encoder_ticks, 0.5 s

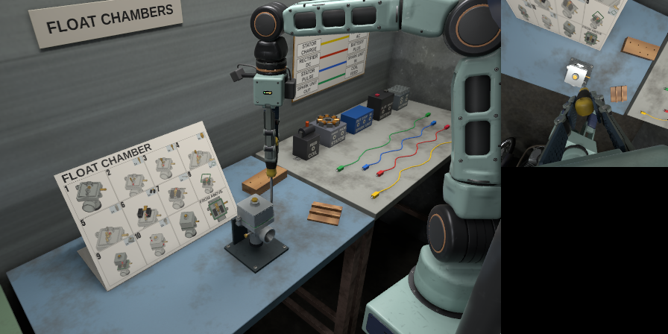R joints 38 15 70 92 -13 84 -10, 423 152 298, -1 0 -100, 69 -72 -1, 31. Torso joints 283. Base. Camera -198 622 719, 71 -47 -52, -56 -82 -3
2475,2214,2848,3091,1897,3005,1934,31,283,0,0,2048

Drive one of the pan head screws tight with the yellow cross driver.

2358,2160,2677,3102,1956,2985,2632,21,283,0,0,2048
